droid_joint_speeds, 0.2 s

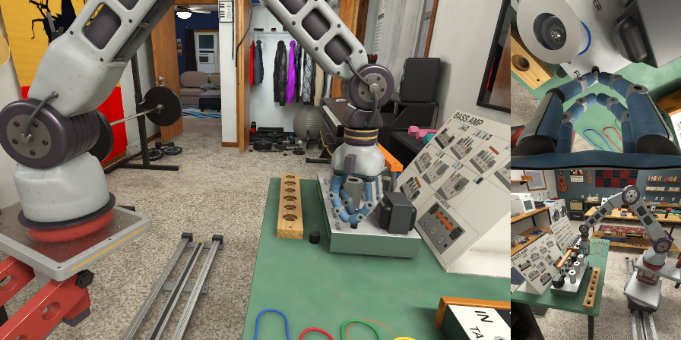R joints 64 36 98 1 44 34, 553 -527 102, 2 -2 -100, -16 -99 2, 2, tips 18 -8 147, 18 10 147, -18 8 146, -18 -5 146. Torso joints 385. Camera -29 -609 391, 83 44 -34, 47 -88 1

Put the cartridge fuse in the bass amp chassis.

[0.00, 0.05, 0.02, 0.00, -0.07, 0.00, 1.00, 0.000, 0.000, 0.000, 0.000, 0.000, 0.000, 0.000, 0.000, 0.000, 0.000, 0.000, 0.000, 0.000]
